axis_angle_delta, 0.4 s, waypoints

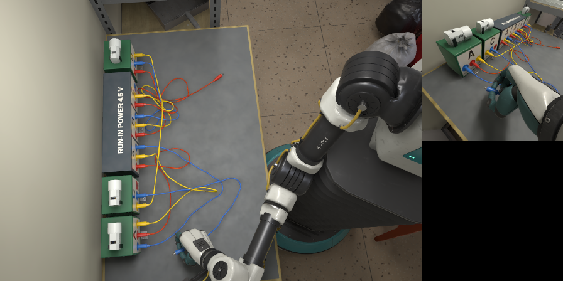R 456 -400 73, 37 -28 -89, -66 -75 -4, 0, tips 18 36 106, 19 56 108, 7 44 66, -10 40 58, -21 40 53. Base. Camera 388 -332 1094, -26 -12 -96, -42 91 0

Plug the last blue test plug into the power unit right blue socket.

position: -4.6 -2.1 1.3; rotation: 0.94 -0.34 0.03 3.0; gripper: 0.0; thumb: 0.2 1.8 -1.2; index: 0.5 -1.8 -1.2; middle: 0.0 0.1 -0.3; ring: 0.0 0.2 -0.3; little: 0.0 0.1 -0.1
base: 0.0 0.0 0.0
